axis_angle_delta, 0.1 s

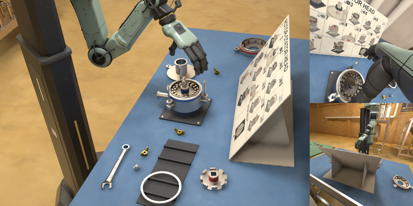R 301 -323 217, 1 0 -100, 12 -99 0, 115, tips 20 -26 140, 27 138 141, 6 138 142, -16 140 137. Base. Camera -520 -1422 1110, 40 67 -62, 81 -57 -9

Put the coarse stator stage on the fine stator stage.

position: 4.7 1.1 1.7; rotation: 0.00 0.00 1.00 8.0; thumb: 0.0 0.1 0.0; index: 0.0 0.0 -0.1; middle: 0.0 0.0 0.0; ring: 0.0 0.0 0.0
base: 0.0 0.0 0.0
